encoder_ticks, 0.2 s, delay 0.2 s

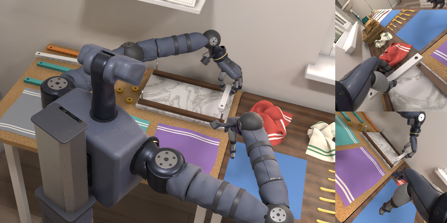R joints 95 83 -81 133 -86 63 -170, 405 -245 932, 0 0 -100, 74 67 0, 96, tips 15 -12 123, 21 106 124, 4 106 125, -13 107 122, -28 104 102. L joints 88 2 -77 41 102 -67 -40, 668 -63 890, -1 0 -100, -27 96 0, 16, tips 16 -32 124, 20 -63 125, 4 -62 125, -13 -61 122, -28 -60 110. Torso joints 561. Base. Camera -675 -733 2144, 59 42 -69, 63 -77 8
3130,2990,1127,3560,1071,2769,114,96,15,-12,123,21,106,124,4,106,125,-13,107,122,-28,104,102,3047,2070,1169,2511,3211,1281,1593,16,16,-32,124,20,-63,125,4,-62,125,-13,-61,122,-28,-60,110,561,0,0,2048

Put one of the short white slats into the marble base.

3130,2991,1127,3560,1071,2769,115,96,15,-12,123,21,106,124,4,106,125,-13,107,122,-28,104,102,3046,2060,1167,2497,3205,1290,1603,1,14,-59,113,20,-47,119,5,-51,120,-12,-57,120,-27,-60,109,561,0,0,2048
